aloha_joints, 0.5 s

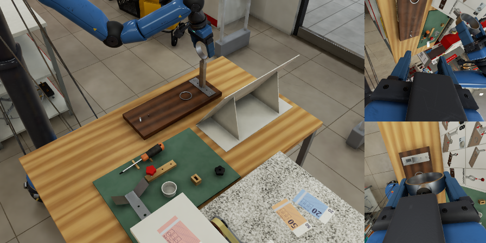R joints 17 38 80 9 -106 -32, 661 -358 295, 24 8 -97, 31 -95 0, 80. L joints -19 45 61 52 -100 46, 585 -146 340, -26 -73 -63, 35 -68 65, 62. Torso joints 844. Base. Camera 195 -1420 1073, 23 66 -72, 94 -34 -1
[-0.338, 0.783, 1.073, 0.913, -1.753, 0.810, 0.66, 0.294, 0.661, 1.401, 0.150, -1.844, -0.552, 0.85, 0.844, 0.000, 0.000, 0.000]

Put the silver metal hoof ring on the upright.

[-0.338, 0.782, 1.076, 0.914, -1.753, 0.811, 0.66, 0.171, 0.673, 1.289, 0.122, -1.730, -0.459, 0.74, 0.844, 0.000, 0.000, 0.001]
